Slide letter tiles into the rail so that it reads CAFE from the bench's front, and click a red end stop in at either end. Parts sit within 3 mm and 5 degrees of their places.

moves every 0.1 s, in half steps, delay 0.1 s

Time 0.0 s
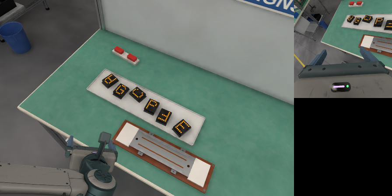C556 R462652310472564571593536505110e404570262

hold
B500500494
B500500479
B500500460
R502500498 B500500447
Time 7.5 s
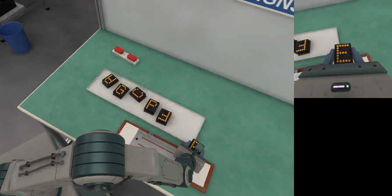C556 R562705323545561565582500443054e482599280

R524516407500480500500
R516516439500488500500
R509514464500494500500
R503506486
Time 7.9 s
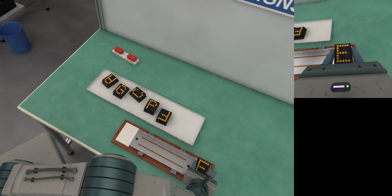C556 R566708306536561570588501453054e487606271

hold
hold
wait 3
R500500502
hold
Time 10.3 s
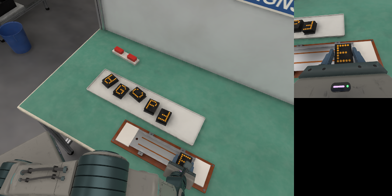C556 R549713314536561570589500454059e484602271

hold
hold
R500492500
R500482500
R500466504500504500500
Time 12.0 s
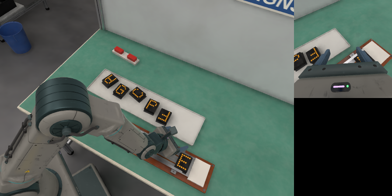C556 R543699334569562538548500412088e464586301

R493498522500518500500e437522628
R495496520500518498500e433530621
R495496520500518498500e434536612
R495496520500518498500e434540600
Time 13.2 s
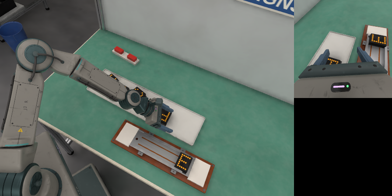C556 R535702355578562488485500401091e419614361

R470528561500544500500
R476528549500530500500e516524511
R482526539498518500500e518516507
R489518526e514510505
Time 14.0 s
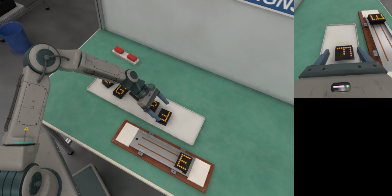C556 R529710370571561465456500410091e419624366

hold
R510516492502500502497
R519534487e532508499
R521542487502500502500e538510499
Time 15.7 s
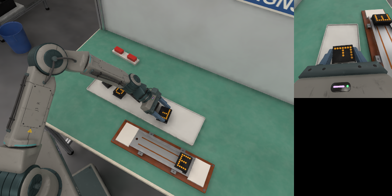C556 R532711368573563472464501407066e427618362

R496482504500442500500
R492490506500436500500
R490492508500432500500e404622554
R488488510502430498500e442622544
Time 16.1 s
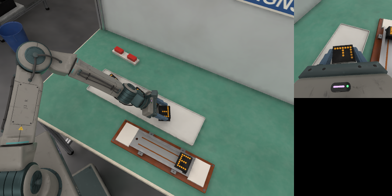C556 R531708368577563504505501400066e413622366

R488488510502430498500e489592528
R488488508502430498500e531558515
R488492506502430500500e560532508
R486494503502430500500e580516501
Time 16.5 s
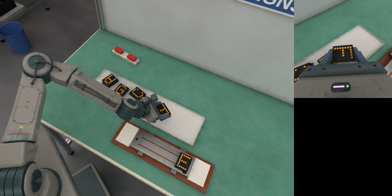C556 R528706370567562541551501414066e408641372

R484496501502430500500e592508496
R482496501502430500500e598506490
R484496499500430500500e599506486
R482498497500430502500e601508480
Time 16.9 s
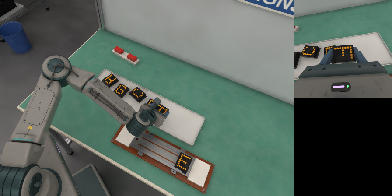C556 R524704370540561568586501448066e424644372

R480500495502430502500e601484470
R480502493502430502500e604456456
R482500491502430500500e600444446
R482500489502430500500e590448443
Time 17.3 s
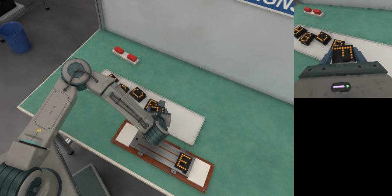C556 R520704369503561579600501495066e444641366

R480500489502430500500e582456441
R480498487500430500500e572460443
R481500485500430500500e564468444
R483500485500432500500e560476446
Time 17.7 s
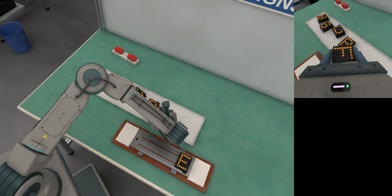C556 R516704367465561571590501543066e460631354

R483500483500432500500e554484450
R483500481500436500500e546490456
R483506479502446500500e535496465
R483510479500458500500e523498477
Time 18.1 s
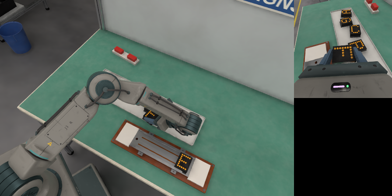C556 R512704364437561548561500580066e471628344

R485510481500474500500e513496484
R488508488500488500500e506494490
R494504494
R498502498
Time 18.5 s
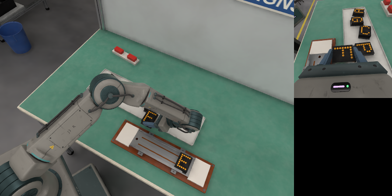C556 R509706361430560537547500588066e475627340

hold
hold
R476500493500500498500e492474492
R451502486e478454493
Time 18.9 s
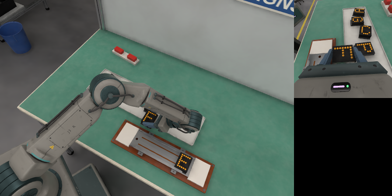C556 R509707360430561537547500588066e475627340

R425502475500498498500
R415506467498498498500
R420510451
R432510441
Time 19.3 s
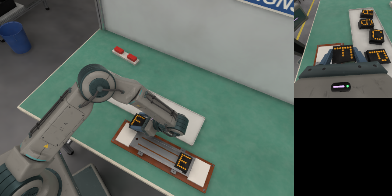C556 R493708355431562537546499589066e468617340

R454514444e490486498
R476516457
R499518472
R515516481
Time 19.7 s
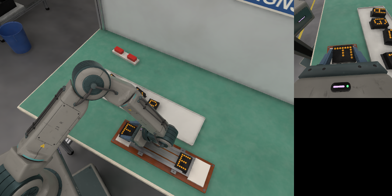C556 R485711345431562537546499589066e465613339

R523514485
R527510487
R529504485
R531504485
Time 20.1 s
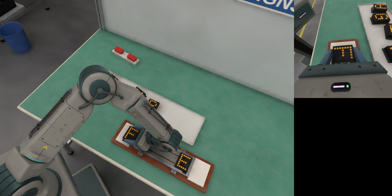C556 R490713342430562537546500589066e469616338

R535504483
R539504481
R547502476e527522487
R549502474
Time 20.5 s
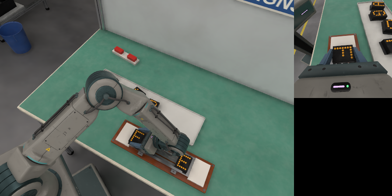C556 R497713338430561537546500589066e474619335

R539502479
R525500487500500498510
R512500494500500498505
hold
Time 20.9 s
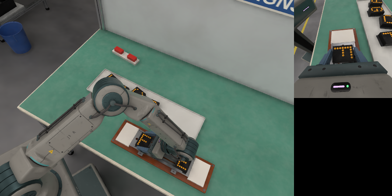C556 R504713335430562537546500589076e479622332

hold
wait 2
R500490500
R500480502
R496464508
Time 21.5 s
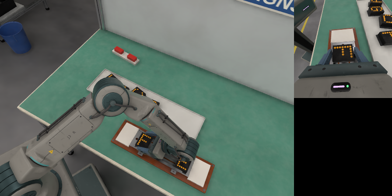C556 R504712334431562537546499589071e479622332

R489456520500502500505
R476454543500504500500
R463462569500508500507e451464524
R450472592500510500500e441466534
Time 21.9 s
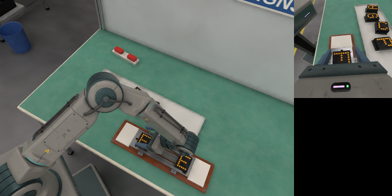C556 R502704339431562538547499588076e474615333

R442480606500512500505e437468536
R440484612500512500500e435470531
R440488612500514500504e437474528
R440492612502514500500e439480528
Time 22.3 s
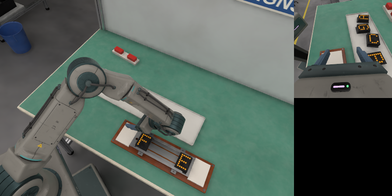C556 R491700359434562543554499584088e461609340

R440498612502512500500
R440508614500512500500
R440516614500514500500
R440520612500514500500e451508532
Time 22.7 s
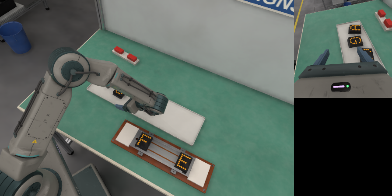C556 R479699383438562549561499579092e450605345

R440522610502512500500e451514534
R444526606502512500500e457520532
R448528598500512500500e463520529
R457528582500508500500e471522527
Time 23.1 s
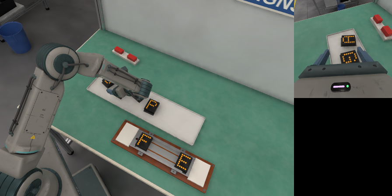C556 R467704406442561554568500573092e440608352

R466528563500506498500e479524523
R480524539
R489516522
R496508510502500500500
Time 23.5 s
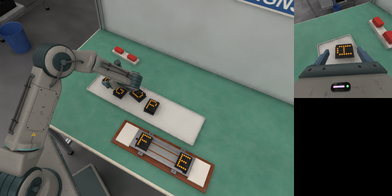C556 R459709420445562556571500570092e435613357

hold
hold
hold
hold
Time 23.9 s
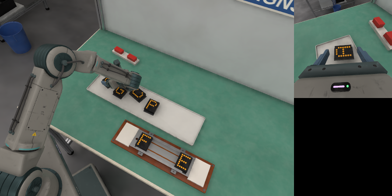C556 R459710421445561557571499570092e436614357

hold
R500500498
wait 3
R492514508498500500497
R483528517
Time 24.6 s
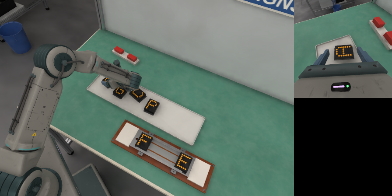C556 R459710421445561557571499570092e436614357

R483536517500498502500
R492530510500500502488
R498520504500500500500
R498508502500500500479
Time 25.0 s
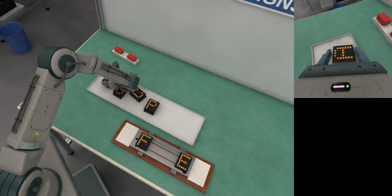C556 R456717424444561556571501570077e436618360

hold
hold
hold
R500498500
R500490500
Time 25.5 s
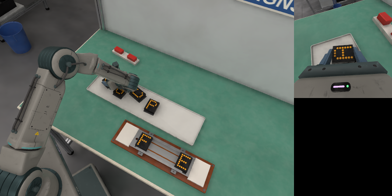C556 R456717424444561556571500571066e436619360

R502480498500502500500
R504466494500508500500e486472489
R508458490500516500500e481460483
R515462483500530500500e479450475
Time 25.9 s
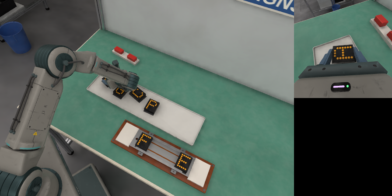C556 R456713423446561558574501568066e435616359

R523470471500544498500e477444467
R530480461500556498500e471442465
R534488455500564500500e469446467
R536492453500568500500e465452469
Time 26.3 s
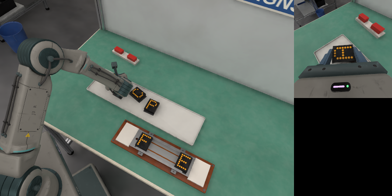C556 R461707417468561572592500540066e430605353

R538492451498568500500e461458470
R536490449498568498500
R536492447500568498500
R536492445500568500500
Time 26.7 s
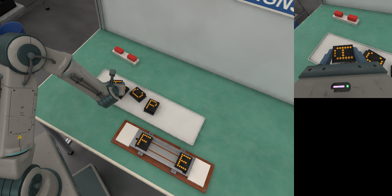C556 R469706407506562578600501492066e422596347

R534492445500566500500
R528492453500558498500e434494497
R524498459498548498500e411518517
R519500463498544498500e375550535
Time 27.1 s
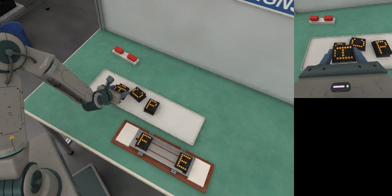C556 R475704395538562568587501451066e411592344

R520498455500550498500e336584544
R522494443502560498500e328604535
R525494433502566496500e353600518
R525496429502568496500e394576504
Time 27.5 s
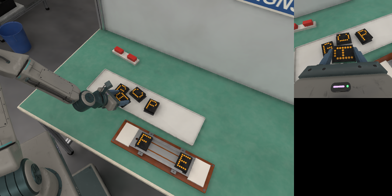C556 R479705384560563549562501422066e383606351

R523500425500568498500e432552499
R521502423500568498500e464530499
R519504423498568498500e492510502
R517504423498568500500e518490505
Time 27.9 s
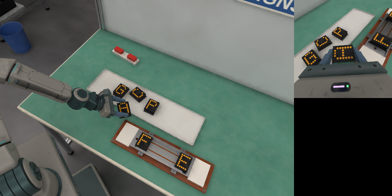C556 R483705368577562515519501402066e368617352

R517504423500568500500e544474508
R515506423500566500500e568464511
R515508431500558498500e574466511
R512512438500546500500e570476513
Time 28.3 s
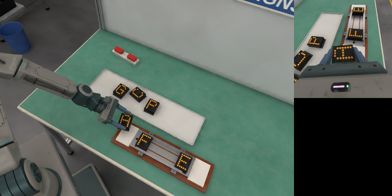C556 R486707352575563478472500404066e375613353

R510512454498530500500e550488510
R507510470500516500500e532496509
R505508486500506500500e516500505
hold
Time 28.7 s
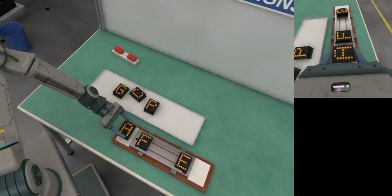C556 R488709343570562464454500411066e386609355

hold
hold
R502506498
R506512494e510508508
R510520490e520508513
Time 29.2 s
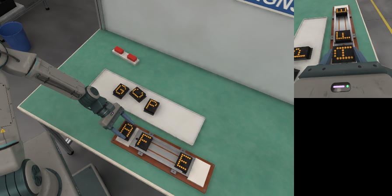C556 R488710343569562464454500411066e387610356

R516520489e528508513
R521518487e528508513
R525512487e526508511
R529508485e522512513
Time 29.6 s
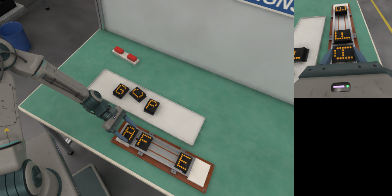C556 R491713341569562464454500411066e392612358

R531502485e520514511
R533502483e522514513
R539502479e528514513
R547502476e536514513
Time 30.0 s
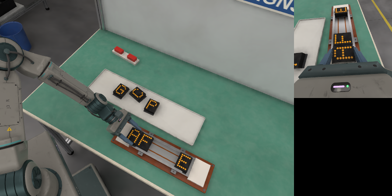C556 R497714338570562464454501411066e396614360

R551500474e538516513
R543500478e532514511
R529500485498500500510e520510509
R512500492500500500505e508506504
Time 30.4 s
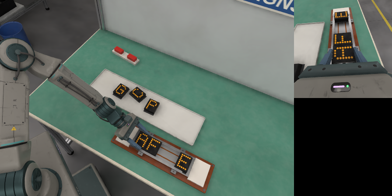C556 R506714333569563464454500411066e403616363

Re502504502
hold
hold
hold
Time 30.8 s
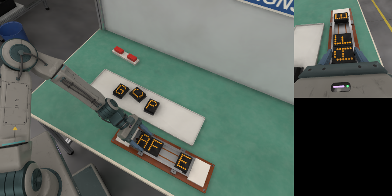C556 R508714332569563464454500411071e404617363

R500490500
R500480502
R500468506500498500500
R497458514500492500506
R495456536500478500500
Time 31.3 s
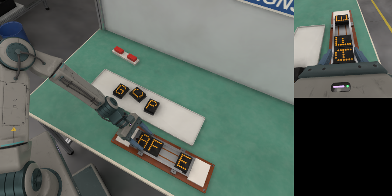C556 R508710333569563464454500411071e404613361

R494460558500466500510
R491470584500454500500
R488478598500444500506
R484486607500438500500e409578520
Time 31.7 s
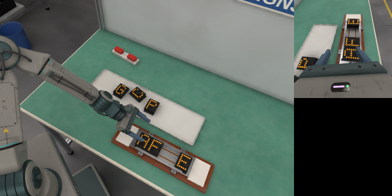C556 R507702343575563480475500403084e394610358

R482490609500436500500e423590523
R482500611500436498500e441598526
R482508609502436498500e463598527
R480516609502436500500e487588526
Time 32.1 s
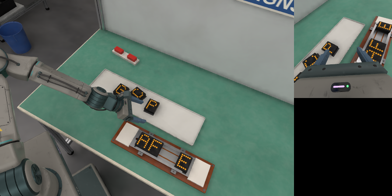C556 R504701366576563515519500402090e379626362

R480522607500436500503e505574524
R478526601500442500500e515564523
R480530593502452500500e521552519
R485530575502464500500e517540515
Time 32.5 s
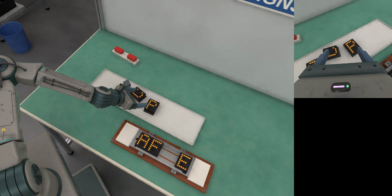C556 R499705388563563546558500419093e378642367

R490530558502478500500e514532511
R493522538500488500500e506522506
R495514522500496500500
R500508508
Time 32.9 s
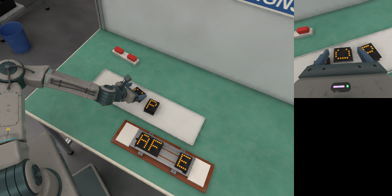C556 R497710400554562557572501431093e381648369

hold
hold
hold
R510514506500500500496
R519530515
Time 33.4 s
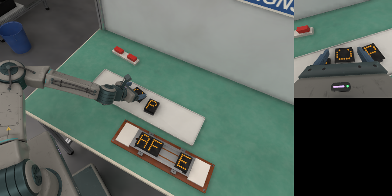C556 R497711402554562557572501431093e381649369

R519538515
R510534508500500500488
R502520502e500522502
R500508500500500500479
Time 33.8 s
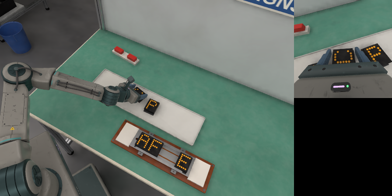C556 R500717404554562557572501431077e384654371

R500502500
R500500500
hold
R500498500
R500490500
